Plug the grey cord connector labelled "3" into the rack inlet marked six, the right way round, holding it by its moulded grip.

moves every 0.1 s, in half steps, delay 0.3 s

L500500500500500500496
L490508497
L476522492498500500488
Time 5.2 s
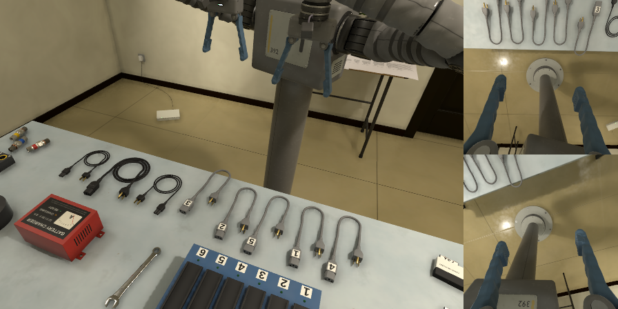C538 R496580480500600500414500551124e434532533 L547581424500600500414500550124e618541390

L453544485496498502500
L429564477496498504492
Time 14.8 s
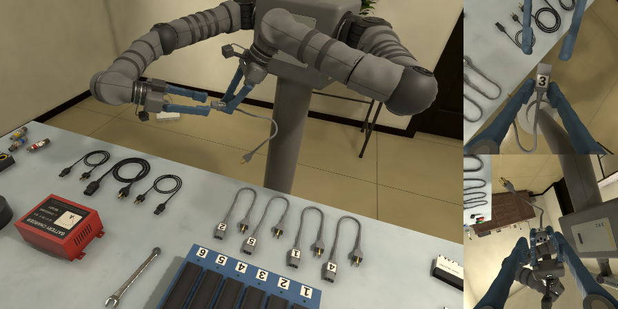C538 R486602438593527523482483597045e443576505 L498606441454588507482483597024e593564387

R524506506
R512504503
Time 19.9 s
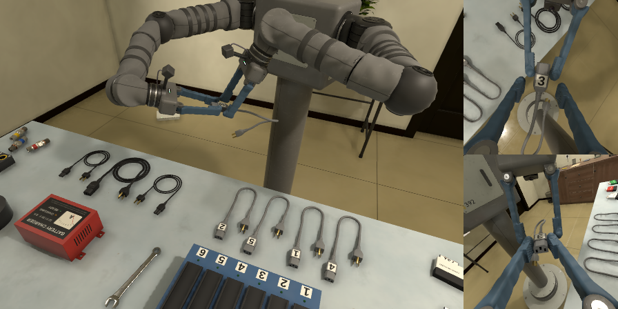C538 R493604440593528522518516403024e441567506 L498606441454588507482483597058e593564387

L498506498498500500488
L498510496494500500478
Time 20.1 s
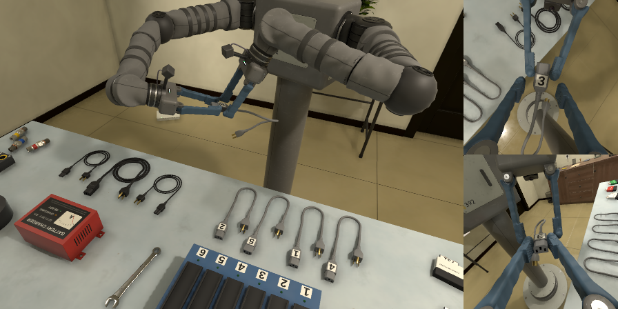C538 R493604440593528522518516403024e441567506 L498606441454588507482483597058e593564387

hold
L500506498
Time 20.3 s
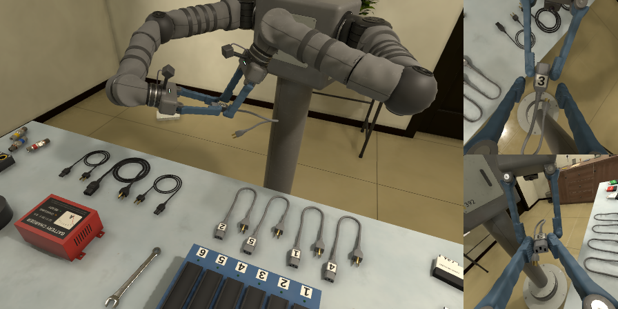C538 R493604440593528522518516403024e441567506 L498606441454588507482483597058e593564387

hold
hold
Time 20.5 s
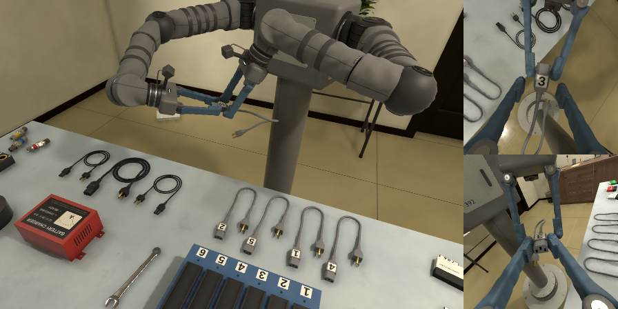C538 R493604440593528522518516403024e441567506 L498607441454588505482485597058e593564387

hold
L500500500500500500464
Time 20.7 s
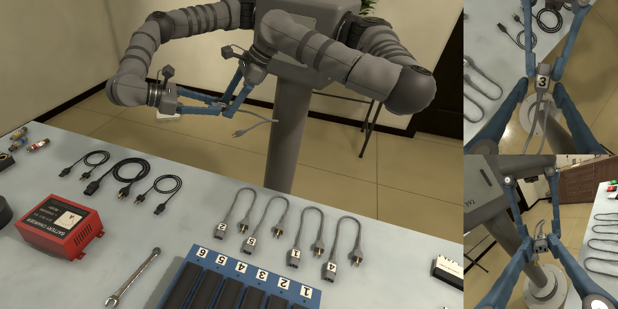C538 R493604440593528522518516403024e441567506 L498607441454589504482486597036e593564387

hold
hold
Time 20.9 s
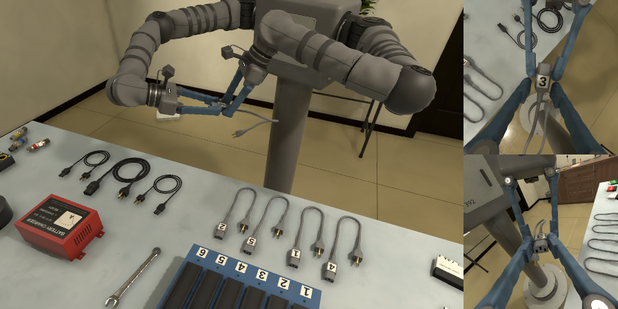C538 R493604440593528522518516403024e441567506 L498607441454589504482486597036e593564387

hold
hold
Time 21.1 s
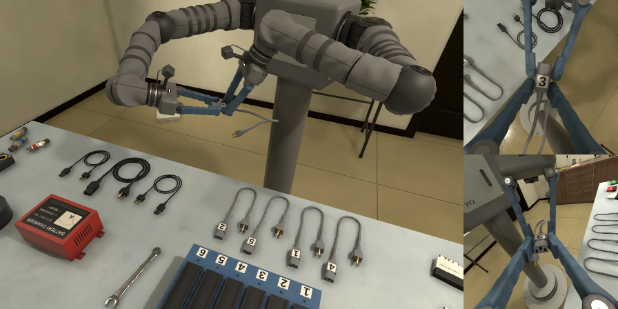C538 R493604440593528522518516403024e441567506 L498607441454589504482486597024e592564387

hold
R500500502502500500524
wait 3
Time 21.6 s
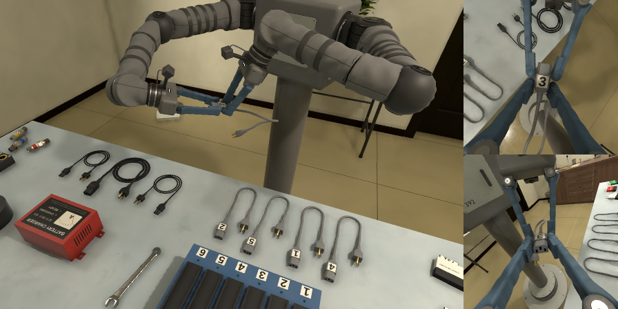C538 R493604440593528522518516403024e441567506 L498607441454589504482486597024e593564387

hold
hold
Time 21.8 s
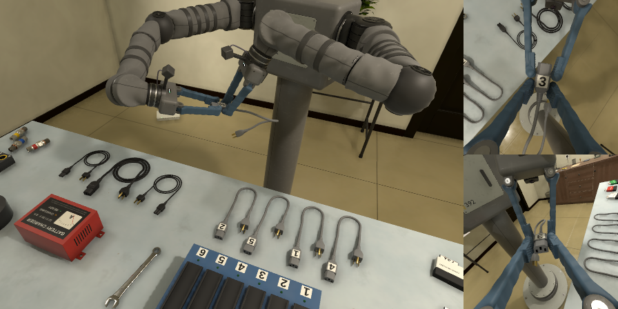C538 R493604440593528522518517403045e441567506 L498607441454589504482486597024e593564387

R490496497
R476492492
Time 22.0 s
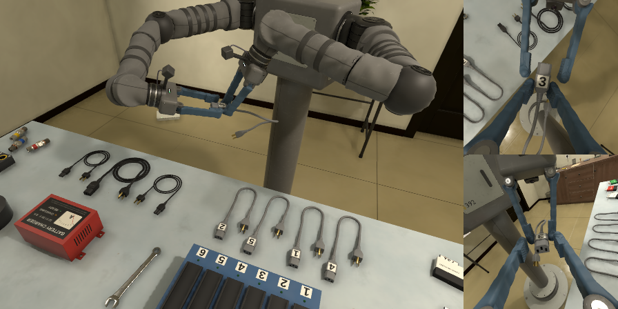C538 R493604440593528523518517403049e441567506 L498607441454589504482486597024e593564387

R454486495
R435480506
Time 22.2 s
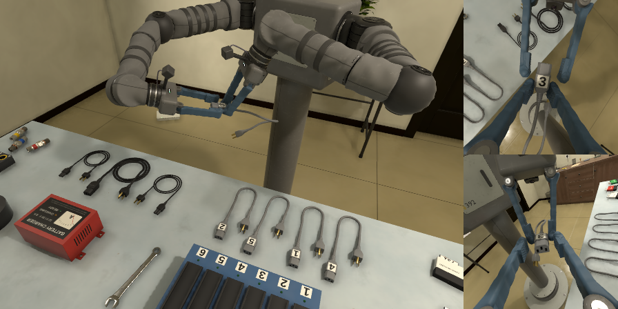C538 R493604440593528523518517403049e441567506 L498607441454589504482486597024e593564387

R424476531500500500505 L499500490500496498500
R420474563 L500502476500490496500
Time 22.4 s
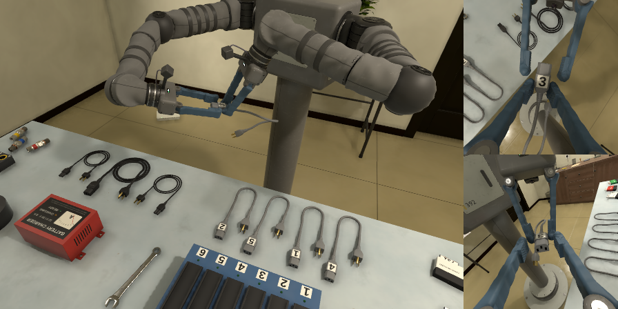C538 R491603439593528523518517403049e441566505 L498607441454589504482486597024e593564387

R424476589500500500509 L497506448503480492500
R429478602e450468593 L497510422503470490500
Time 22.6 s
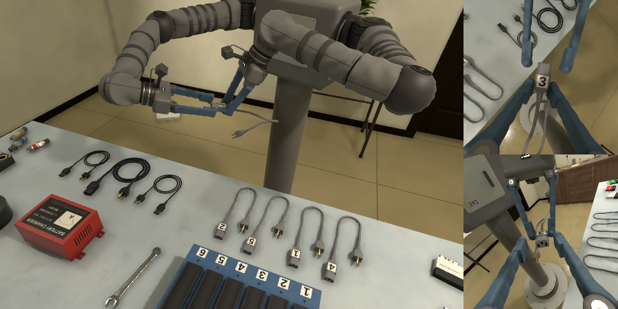C538 R486602440593528522518517403049e441565505 L498607441454588504482486597024e593564387

R437480598 L495512395503462486500
R446484587 L494514379503456486500
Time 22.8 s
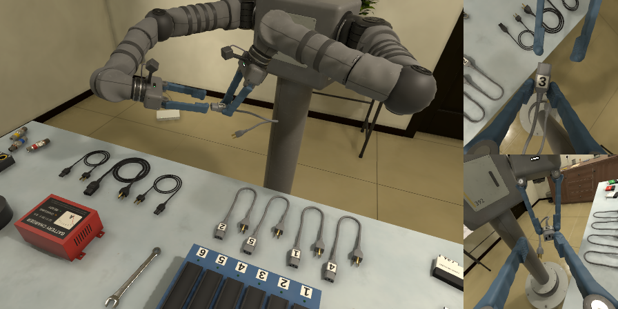C538 R480600444593528522518517403051e438563511 L498607439454589503479486597024e593563387

R457486569 L494514371503452484500e506494498
R471490552 L495514369503450484500
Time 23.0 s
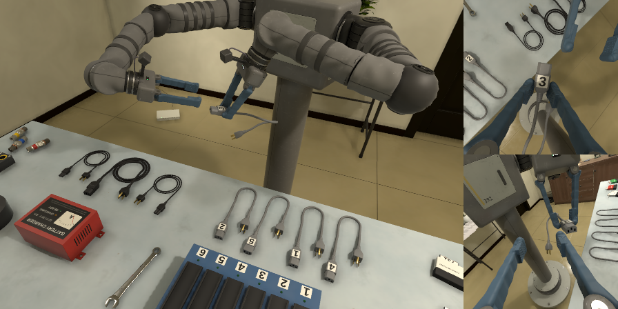C538 R474598452593528522518517403058e434561518 L497608433457590501471486595024e594563387

R482494535500498500503 L495514367503450484500
L495514367501450484500
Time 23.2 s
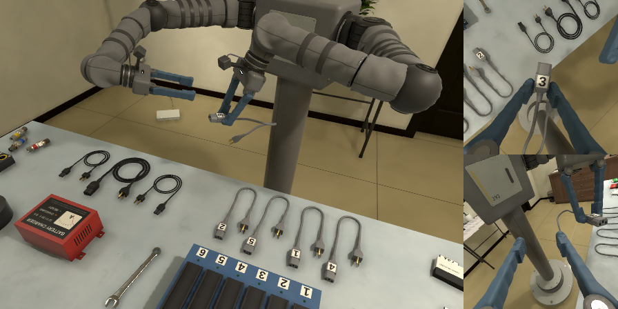C538 R470597459593528522518517403058e431559524 L497609424460592497460486591024e596562387

L497514367501450482500
L496514369501450482500
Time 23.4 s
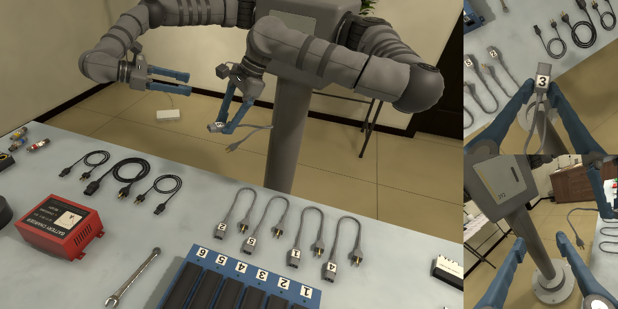C538 R468596462593528522518517403058e430559527 L496610414465593493448487585024e595562387

L495516367503450484500
L495520367503450484500
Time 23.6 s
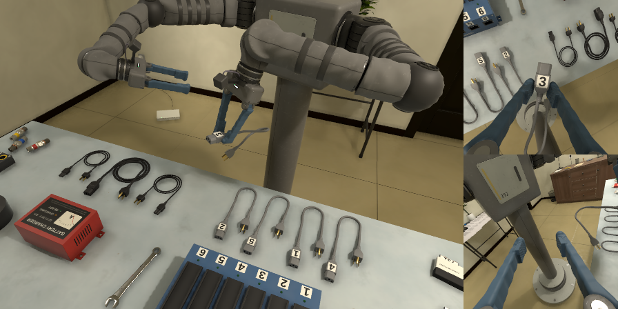C538 R467596464593528522518517403060e430559527 L496611404470595490437488577024e594561387

L494534371501452484500
L496552379501456484500
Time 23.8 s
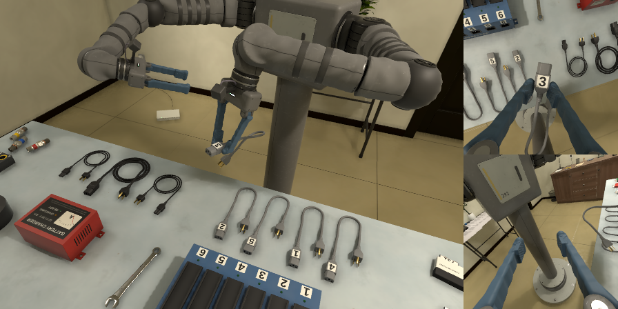C538 R467596464593528522518517403061e430559527 L496613394476596487427491568024e592559387

L495574395501462488500
L495594416501470492500e459548509
